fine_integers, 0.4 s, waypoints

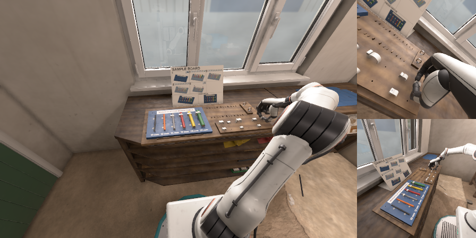R 545 -479 46, -1 0 -100, 100 1 -1, 0, tips 25 52 154, 26 80 157, 9 61 93, -14 58 83, -30 58 75. Base. Head -7 42. Camera 24 144 578, 74 -9 -67, -12 -99 0
54476,-47934,4577,-22087,-22199,91,0,2471,5177,15425,2588,8044,15659,919,6148,9275,-1376,5838,8291,-3018,5816,7465,0,0,0,-1220,7331

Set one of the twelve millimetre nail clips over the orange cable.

55180,-43404,8811,-22072,-22193,91,0,2537,5754,15205,2716,7443,15427,920,6378,8875,-1434,6079,7898,-3068,5985,7211,23,10,0,-1219,7320
